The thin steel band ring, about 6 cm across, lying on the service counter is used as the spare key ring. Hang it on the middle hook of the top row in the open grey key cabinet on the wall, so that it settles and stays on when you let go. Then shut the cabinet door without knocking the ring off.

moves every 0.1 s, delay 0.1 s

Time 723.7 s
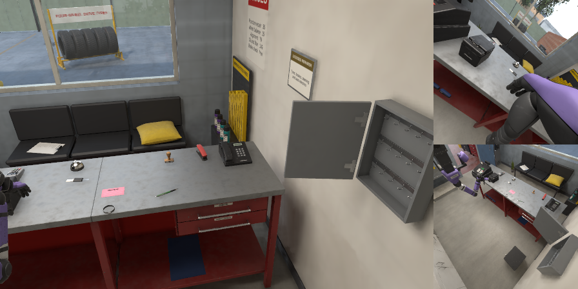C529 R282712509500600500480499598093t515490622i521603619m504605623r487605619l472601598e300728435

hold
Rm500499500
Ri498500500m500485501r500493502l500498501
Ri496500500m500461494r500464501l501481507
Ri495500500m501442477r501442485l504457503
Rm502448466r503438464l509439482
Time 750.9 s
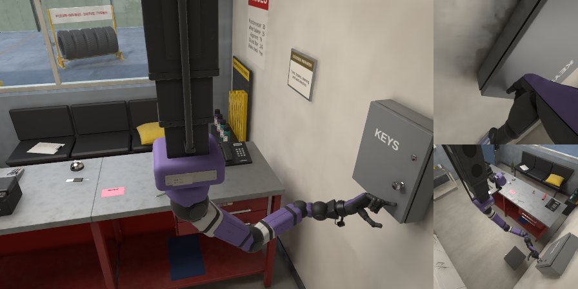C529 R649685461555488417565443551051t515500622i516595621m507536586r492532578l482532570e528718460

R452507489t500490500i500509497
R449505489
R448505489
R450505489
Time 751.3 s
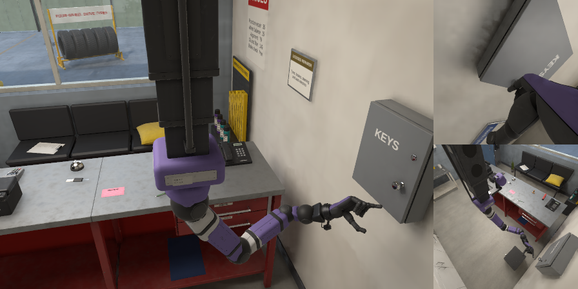C529 R629688456555488418565444551064t515491622i516603619m507536586r492532578l482532570e511730453

R458504490
R467503492
R481501496
hold
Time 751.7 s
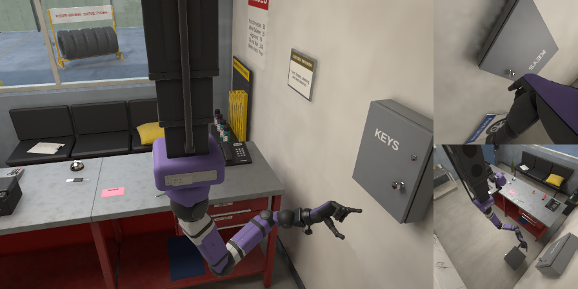C529 R613689453555488418564443552065t515490622i516603618m507536586r492532578l482532570e500734447

R500500500
hold
hold
hold
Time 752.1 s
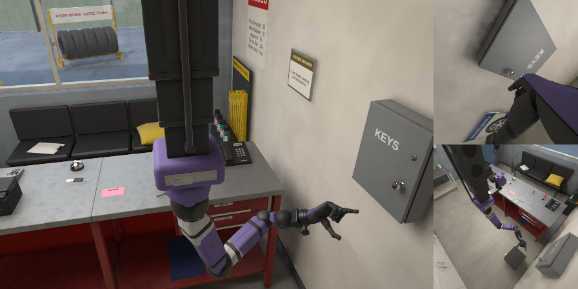C529 R612689452555488417565443551065t515490622i516603618m507536586r492532578l482532571e500734447

hold
hold
hold
hold
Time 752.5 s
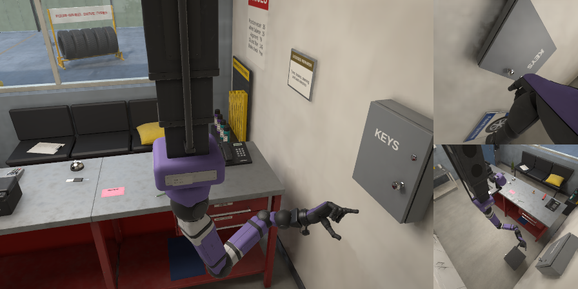C529 R613689452555488417565443551065t515490622i516603618m507536586r492532578l482532570e500734447

hold
hold
hold
hold
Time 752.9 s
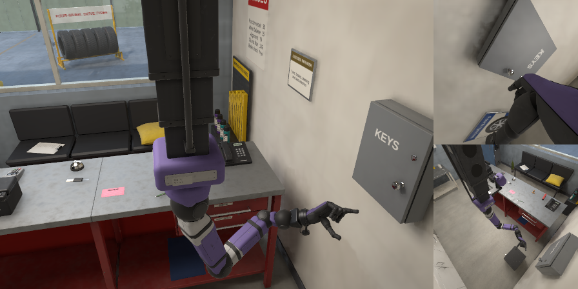C529 R613689452555488417565443551065t515490622i516603618m507536586r492532578l482532570e500734447

done
